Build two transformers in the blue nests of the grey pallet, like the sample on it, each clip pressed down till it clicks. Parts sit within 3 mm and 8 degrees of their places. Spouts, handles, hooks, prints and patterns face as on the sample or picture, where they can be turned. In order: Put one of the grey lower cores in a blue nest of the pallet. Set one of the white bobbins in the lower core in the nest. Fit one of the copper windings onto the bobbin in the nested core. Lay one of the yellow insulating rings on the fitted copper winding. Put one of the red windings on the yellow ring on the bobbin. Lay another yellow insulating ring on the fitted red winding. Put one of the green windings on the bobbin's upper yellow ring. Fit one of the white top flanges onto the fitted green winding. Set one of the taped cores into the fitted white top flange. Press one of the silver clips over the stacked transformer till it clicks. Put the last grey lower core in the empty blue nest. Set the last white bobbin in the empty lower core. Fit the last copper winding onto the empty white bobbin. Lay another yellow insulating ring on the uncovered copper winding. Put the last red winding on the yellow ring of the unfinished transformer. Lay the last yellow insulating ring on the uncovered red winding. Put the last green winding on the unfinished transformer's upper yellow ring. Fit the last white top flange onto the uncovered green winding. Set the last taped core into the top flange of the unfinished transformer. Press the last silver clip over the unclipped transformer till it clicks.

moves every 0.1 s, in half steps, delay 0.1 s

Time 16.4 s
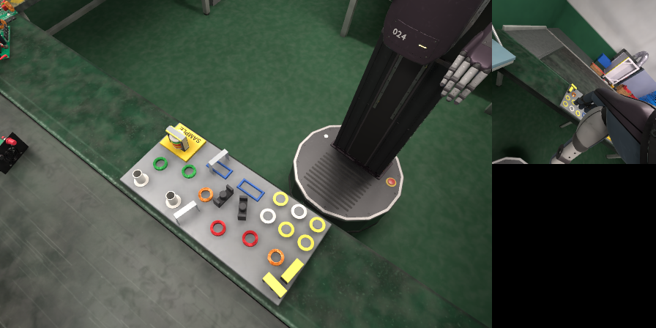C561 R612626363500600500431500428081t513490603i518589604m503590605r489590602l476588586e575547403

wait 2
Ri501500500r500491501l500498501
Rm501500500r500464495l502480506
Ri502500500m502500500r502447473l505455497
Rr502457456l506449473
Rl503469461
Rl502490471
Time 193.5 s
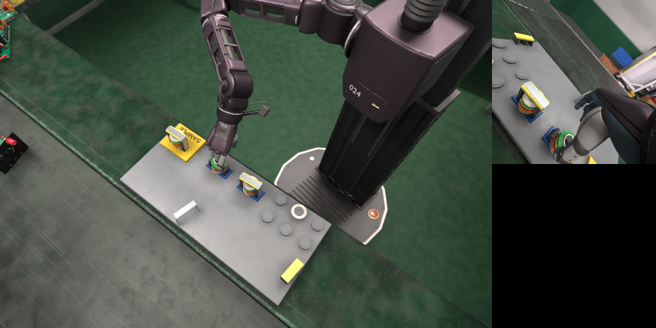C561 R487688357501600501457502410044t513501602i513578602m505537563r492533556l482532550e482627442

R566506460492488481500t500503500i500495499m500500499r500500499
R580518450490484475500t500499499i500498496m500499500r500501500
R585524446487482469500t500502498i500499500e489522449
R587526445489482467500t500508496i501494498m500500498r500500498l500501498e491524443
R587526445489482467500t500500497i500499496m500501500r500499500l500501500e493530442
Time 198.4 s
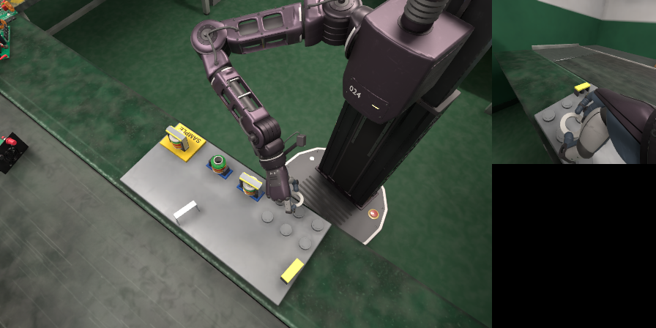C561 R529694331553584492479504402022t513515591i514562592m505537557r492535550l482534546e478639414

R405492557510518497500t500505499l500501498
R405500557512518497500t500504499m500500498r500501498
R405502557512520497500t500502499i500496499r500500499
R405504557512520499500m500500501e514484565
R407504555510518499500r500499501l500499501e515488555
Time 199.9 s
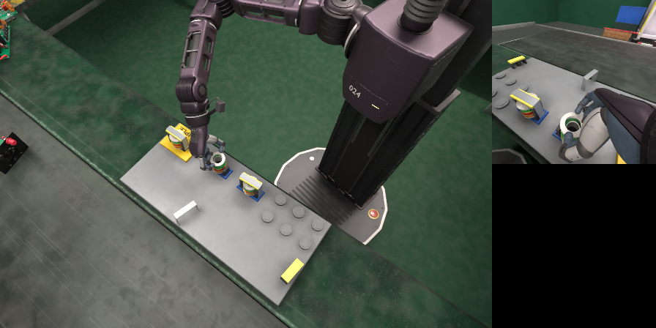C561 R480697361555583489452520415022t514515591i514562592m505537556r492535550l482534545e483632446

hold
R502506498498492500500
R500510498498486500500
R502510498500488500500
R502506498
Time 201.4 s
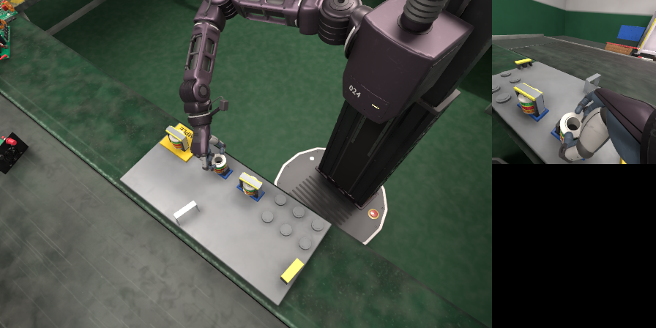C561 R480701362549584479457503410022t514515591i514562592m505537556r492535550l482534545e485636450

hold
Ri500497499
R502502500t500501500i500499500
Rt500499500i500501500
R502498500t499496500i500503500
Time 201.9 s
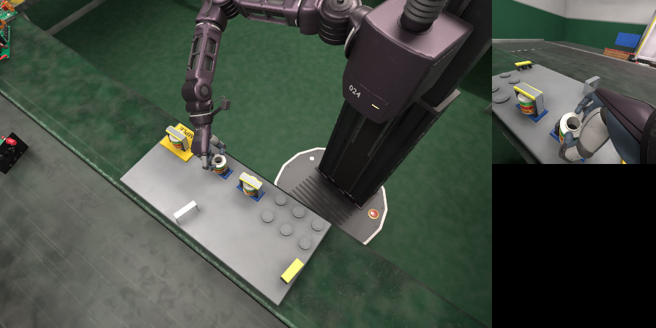C561 R480701362548584477457500410022t514515591i514562592m505537556r492535550l482534545e486637451

R504484498t499494500i499506500
R505468491i499507500m500500503r500500502l500499502
R512454481i499504500m500500504l501498502
R519452470m500500504l501499503e493474493
R521460470m500500503r500500502
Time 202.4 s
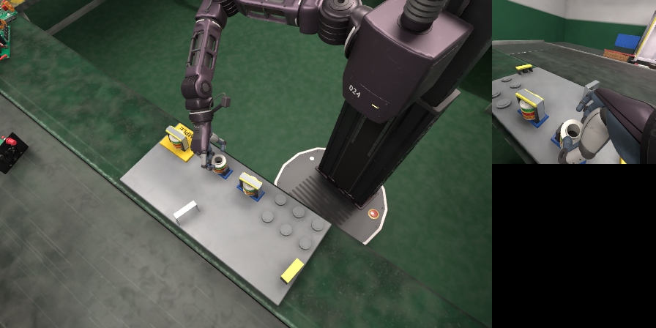C561 R481696360548584477457500410031t513509591i513569592m505537559r492535551l482533546e486635451

R516472476
R511486487r500500502l500500502
Rm500500501
hold
Rr500500501
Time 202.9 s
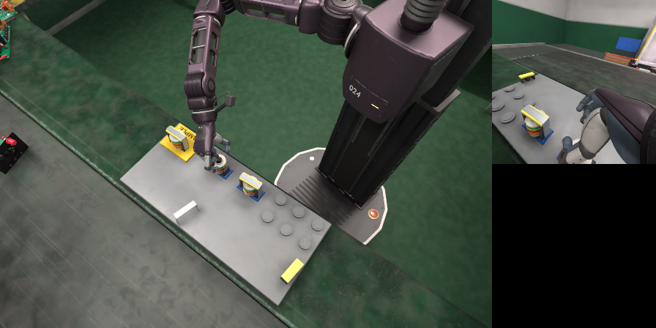C561 R484690355548584477457500410031t513509591i513569592m505537562r492535554l482532549e484631448

hold
Rt501499503i500503504
Rt502494509i499509510r500499501
Rt501487512i500515512
Rt499483509i500513508
Ri501509502
hold
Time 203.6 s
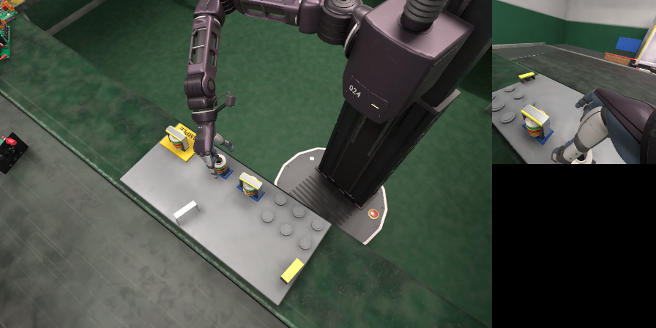C561 R484690355548584477457500410056t513493604i512586604m505537562r492534555l482532550e484631448

Rt499498499
hold
R504498498t500506501i500496501
R505488493
R511478485i500496501
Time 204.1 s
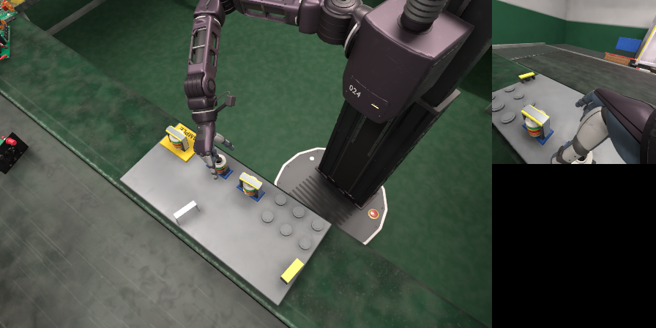C561 R484690355548584477457500410056t512493604i513586605m505537562r492534555l482532550e484631448

R525480465500504504500t500505501i500495501
R537488446503506510500t500501500i500498500
R549496429507508515500i500499500
R555502420512510517500
R558508414512514519500t500499500
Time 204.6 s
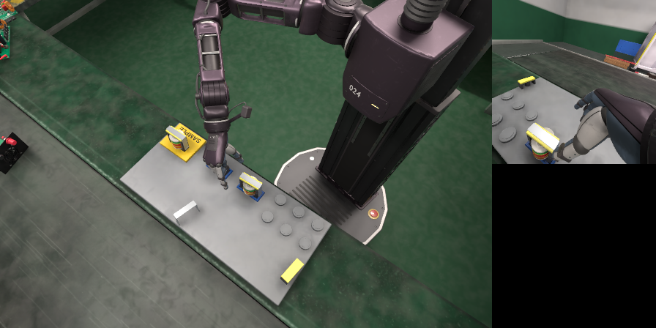C561 R492687343541589478453500412050t513497605i513582605m505537562r492534555l482532550e481628440

R558508410510516521500
R561508406510518523500e493518366
R563508406512516523500e506508353
R563508406514516521500e522504347
R564510408514516521500e540504346
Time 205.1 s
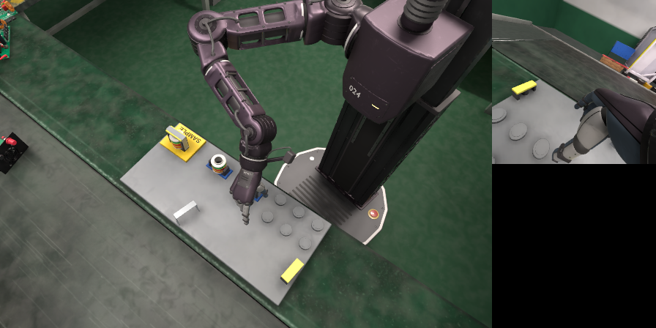C561 R506689320521597485442500418051t513496605i513582605m505537562r492534555l482532550e478632408

R564512410516516521500e554490350
R562512410516514521500e571476355
R560512412516512519500e584474365
R556514418514512517500e589488385
R548518433509508511500e573518421
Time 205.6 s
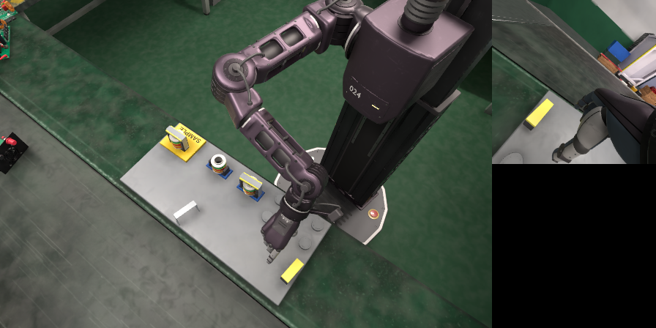C561 R521693297503600497432500427051t513496605i513582605m505537562r492534555l482532550e493629370

R537520448e552538451
R521524470e528540477
R509520489e511532493
R504512500e502522502
R502506502
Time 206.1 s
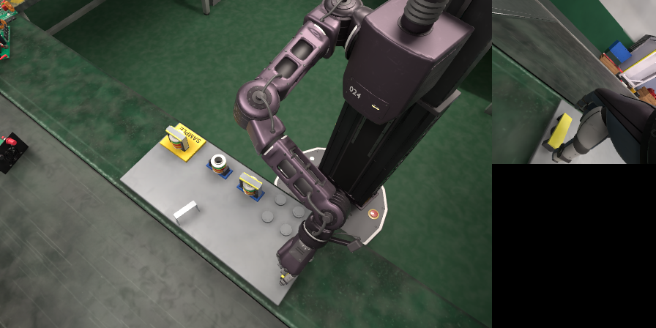C561 R527698288500600501430500429051t513496605i513582605m505537562r492534555l482532550e505635358

hold
hold
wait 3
R500498502
hold
hold
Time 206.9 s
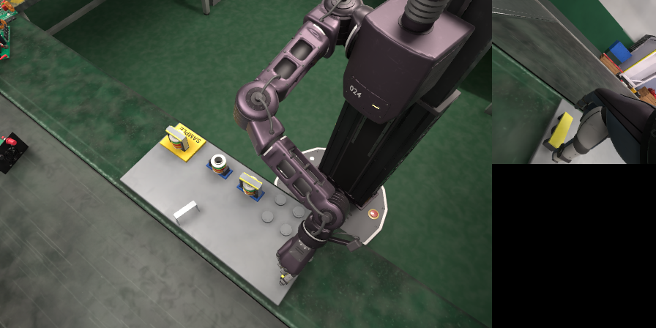C561 R527698288500600500430500428051t513496605i513582605m505537562r492534555l482532550e504637358

hold
R502512500e502522502
R502526500500502500500e504538504
R502532502e505542506
R502526502e505536506
R502518502e504528504
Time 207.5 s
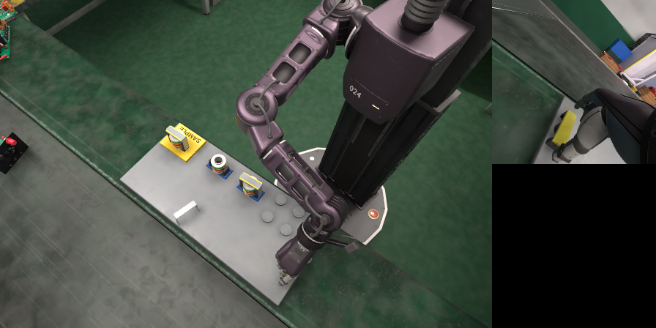C561 R527703288500600500430500429051t513496605i513582605m505537562r492534555l482532550e505643359

R502512500e502520504
Re502512502
hold
R500500502
hold
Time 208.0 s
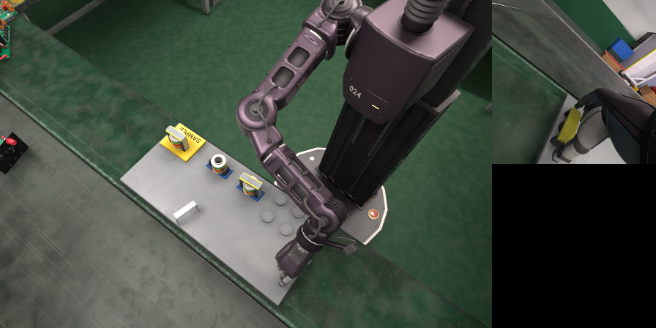C561 R527705288500600500430500429051t513496605i513582605m505537562r492534555l482532550e506647360

Rt500506500i500494500
R502500500t500512500i500488500
R502502500t500511500i500489500
Rt500502500i500498500
Rt500510500i500490500m500500498r500500498l500501499
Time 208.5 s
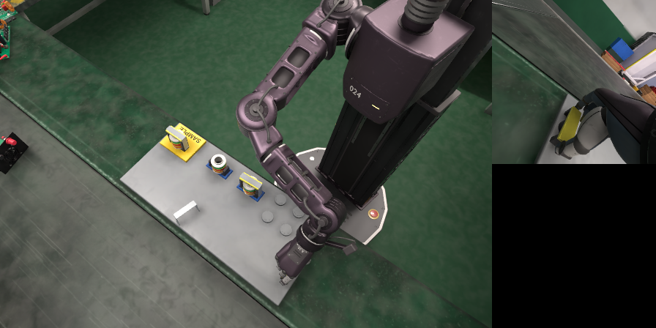C561 R527706288500600500430500429039t513504605i513574605m505537562r492534555l482532550e505647360

Rt501519499i501481499m500500497l501500498
R502498502t501524498i502476498r500500497l501500498
R500486502m500500497l501500498
R497470506500498500500t501525496i502475496r500500498l501500498
R484460526500490500500i502476496m500500497r500500498l500500498e464460522
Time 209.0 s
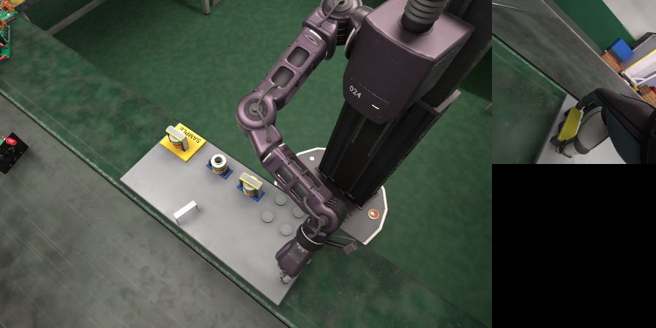C561 R527704288500600500430500429037t512505605i513572606m505537559r492534552l483533547e505647360

R472458547500480500500t502525496r500500498l500500498
R460464564500464500500
R455472573500450500500t502525497m500500498r500500498l500501498
R451478577500444500500e427462603
R451480579502442500500e438462608
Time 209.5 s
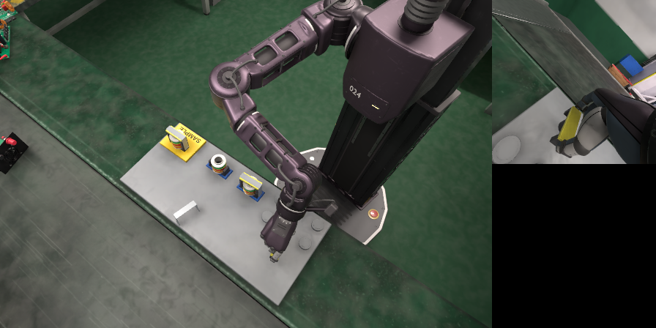C561 R518696302500600500453500412037t512506604i513572606m505537555r492534550l482533544e491638374

R453480579502442500500m500501498r500501498l500501499e448460611
R451480579500442500500e460460610
R451482579500442500500
R451484579502442500500
R451484579502442500500t502525497r499501499l500501500
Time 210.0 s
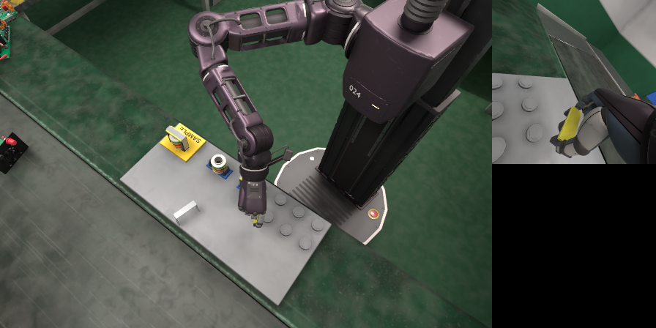C561 R505691323499600500503500400037t512505605i513572606m505538553r492535547l482534543e479628402

R449482575500442500500
R449480575500442500500
R449482575500444500500
R451482577500442500500
R453484577502442498500
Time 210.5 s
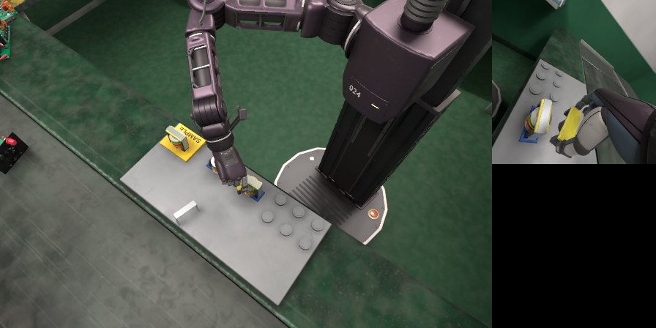C561 R492687343499600499551500414037t513505605i513572606m505538553r491535547l482535543e478624423

R453488577502446498500
R455496573502454500500
R464510560502472500500e504506526
R476522542e504504518
R486524523
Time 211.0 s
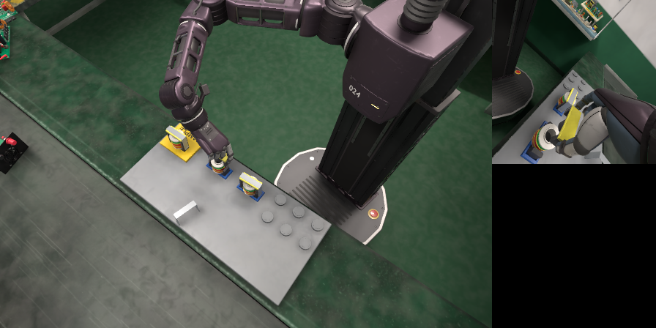C561 R481687361500600499578500438037t513505605i513572606m505538553r491535547l482535543e479628434

R497520506
hold
Rt503526497r500501500
hold
hold
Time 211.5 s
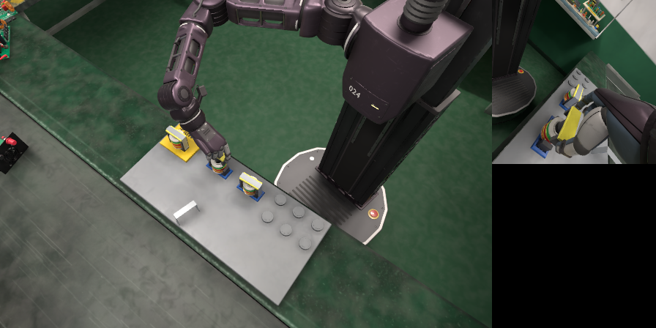C561 R479690362500600500579500438037t513505605i513572606m505538553r491536547l482535543e480629434

R504506500498500500500
R506512499
R504514500
R502512498
R502514498
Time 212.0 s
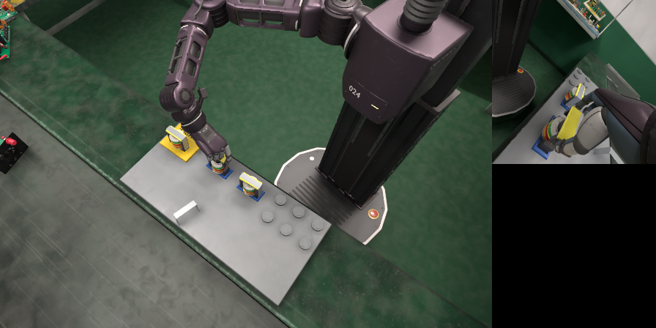C561 R480693362500600499579500438037t514505605i513572606m505538553r491536547l482535543e480630435

R504516500
R502516500
R502514500
R502512500
R502508500
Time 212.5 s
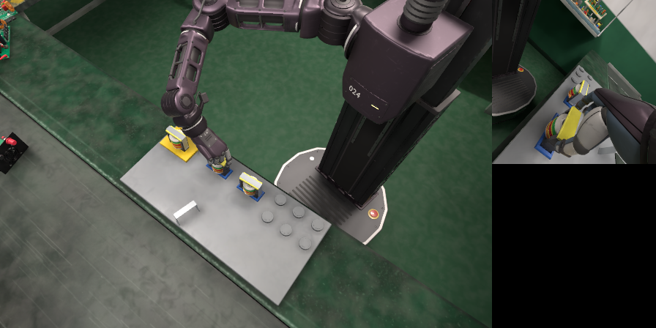C561 R480697362500600499579499438037t514505605i513572606m505538553r491536547l482535543e479632434

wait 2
R502500500t501519498i501482498
R502502500t500507500i500494500
Rt500499500i500501500
R502498500t500497500i500503500
R502484500t500495500i500504500
R500470498500504500500t500490500i500510500m500499504r500498502l501498502
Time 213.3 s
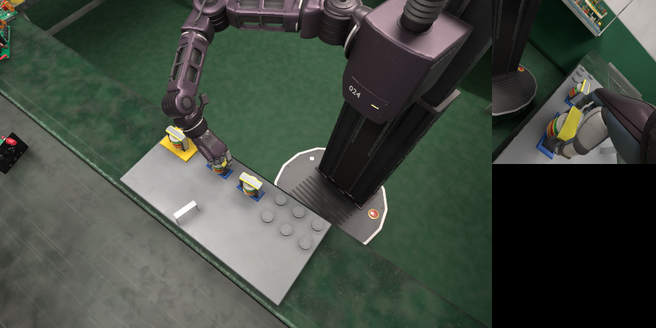C561 R480698362500600499579500438041t514503605i513575605m505538553r491536547l482535543e479633434

R497462490500524500500t499493500i500508500m500500505r500498503l500499502
R492462481500546500500i500504500m500500505r500498506l500499504
R487468471500556500500m500500505e501476514
R483478465500558500500l501498503
R480488460500558500500m500499503r500500502l501499503
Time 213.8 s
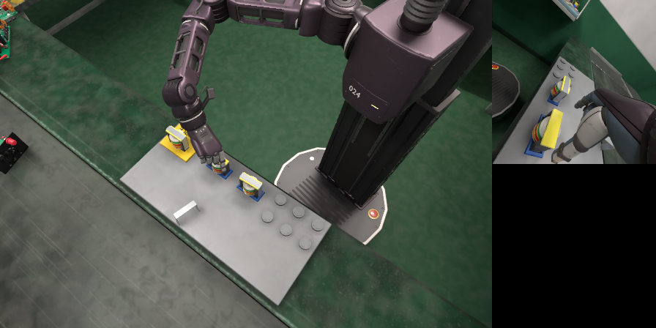C561 R477690358500600500555500417053t513495605i513584606m505537560r491534553l482534547e480629437

R480492458500560500500r500500502
R480494458500560500500
R480496458500558500500l500500501
R480498458500558500500e495470466
R482500458500560500500e494474458
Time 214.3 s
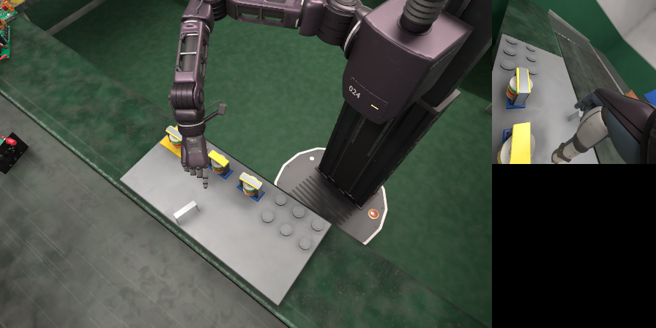C561 R471688347500600500506500400052t513495605i513583606m505536562r491534555l482533550e479624433

R482500458500560500500e494486458
R480502458500560500500e496496454
R478504458500560502500
R478504458500560502500
R480502458500560500500
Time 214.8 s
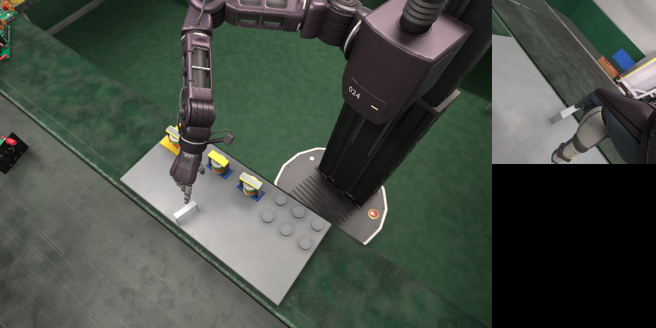C561 R465689336500600501455501411052t513495605i513583606m505536562r491534555l482533550e478621421

R480506460500558500500
R480512460498550500500
R482516462498538502500
R490518475500520502500
R497520488
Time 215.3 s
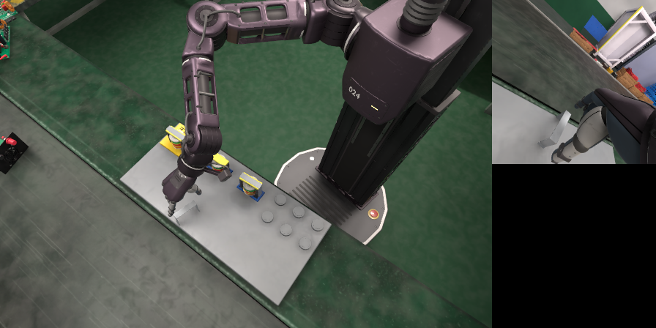C561 R460692326500600501422500437052t513495605i513583606m505536562r491534555l482533550e478625406

R500512498
hold
hold
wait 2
R502510500
R502522500500502500500e500506496
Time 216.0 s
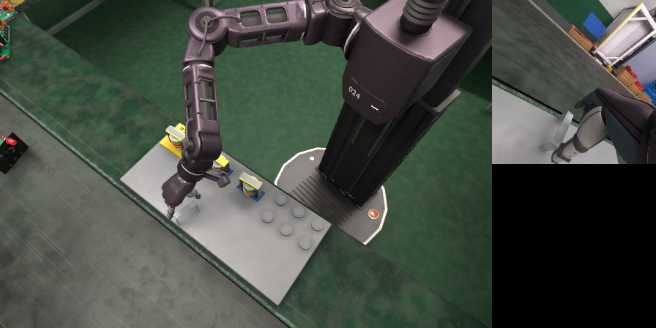C561 R459694326500600501422500438052t513495605i513583606m505536562r491534555l482533550e478627404

R502526500
R502520500498502500500
R502514500
R502508500
hold
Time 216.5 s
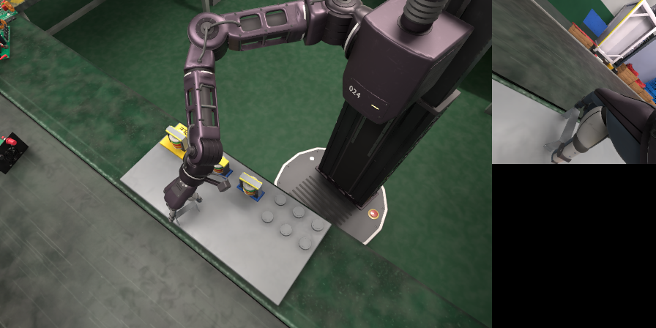C561 R459700326500600500421500439052t513495605i513583606m505536562r491534555l482533550e479629403

hold
hold
Rt500511500i500490500
R502500500
Rt500510499i500492499
Rt500503500i500498500
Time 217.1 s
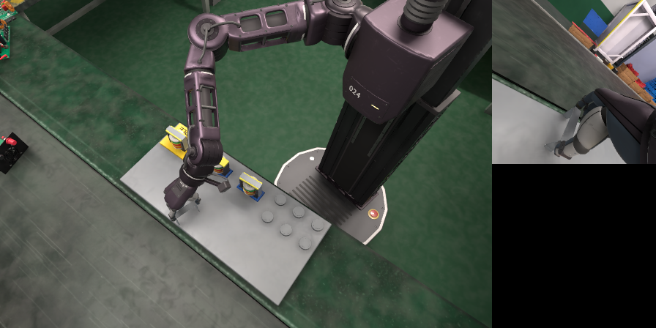C561 R459700325500600500421500439041t513503605i513576606m505536562r491534555l482533550e479630403

Rt501518500i501481500m500500498r500500498l501500498
R502496502t502534496i502465496m500500497
R505484506t502539493i503461493r500500497
R509472511500494500500t503541490i504460490m500500497l501500498
R514468519500476500500r500500498
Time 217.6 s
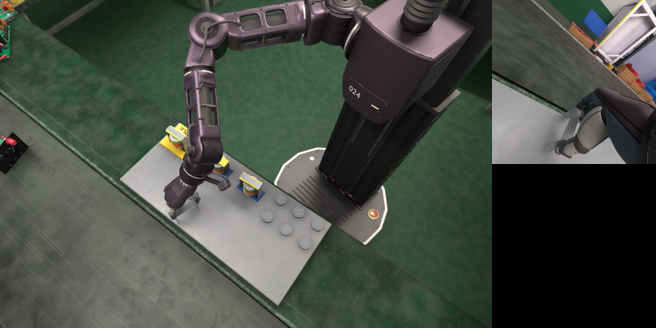C561 R460699326500600500421500438038t513505605i512574606m505536559r491533553l482533548e478629403

R519470528500454500500m500500497r500500498l500500498
R519474534500444500500r500500498l500500498
R522476536500442500500e499470552
R524476536500440500500m500500498r500500498l500501498e501472550
R524476536500440500500e502476546
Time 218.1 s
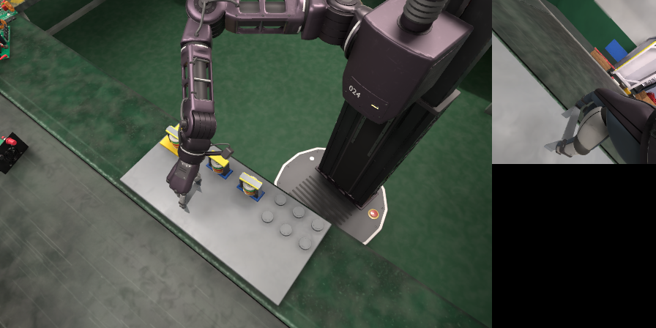C561 R464692334500600500453500412038t512505605i515574606m505536556r492533550l482533545e477623416

R522478536500440500500
R522482538500442500500t505540491m500501498r500501499l500501499
R522480536500440500500
R524480536502440500500
R524482538502440500500
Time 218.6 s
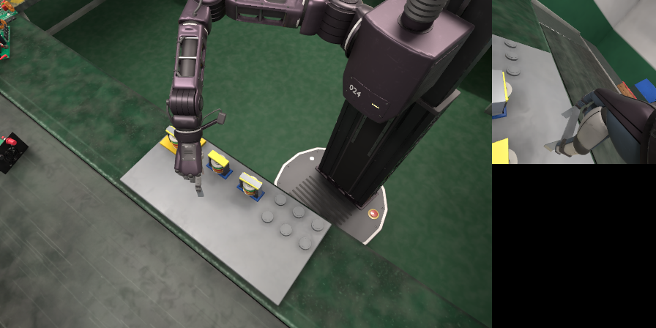C561 R469687344500600500504500400039t513505605i515574606m505537553r492534548l482534543e478621427

R524482538500440500500t504540490r500501499l500501499
R524482538500440500500
R524484538500440500500
R524486538500440500500
R522486538500442500500r500501499
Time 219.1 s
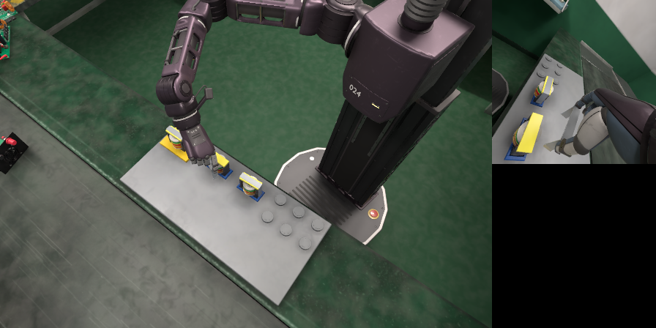C561 R475682354500600500554500416039t513505605i515574606m505537553r492535547l481535542e479625433

R524488540502452500500
R524494538502464500500
R517506527500478500500
R509514513
R504512504
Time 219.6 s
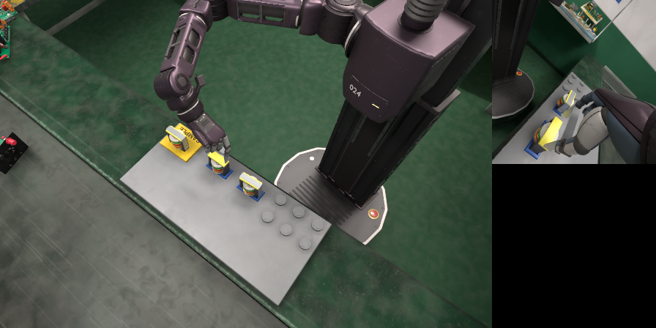C561 R479682362500600499579500438039t513505605i515574606m505537553r492536547l481535542e480627436

hold
hold
Rt505540490
R502500498
R502504498500504502500
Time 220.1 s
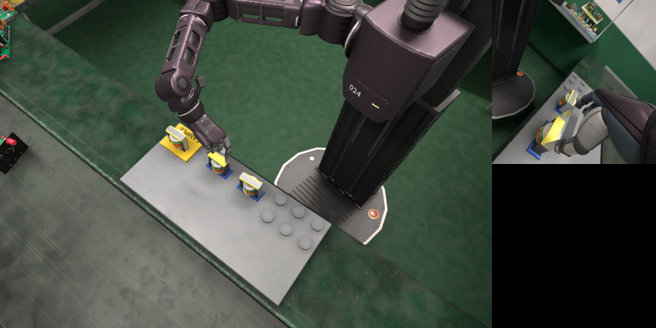C561 R480683362500600500579500438039t514505605i515574606m505537553r492536547l481535542e480627436

R502510498500506504500
R502512498
R502512498
R502516500e498498500
R502522500e500500498
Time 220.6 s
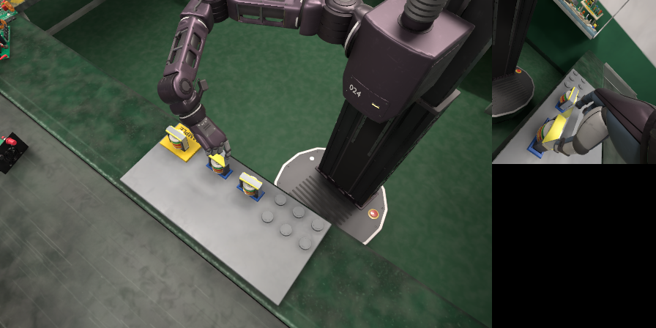C561 R480686362498600500577501436039t516505605i515574606m505537553r492536547l481535542e480628436

R502528500e500508498
R502536500e500512498
R502536500498500500500
R504534500
R502526500
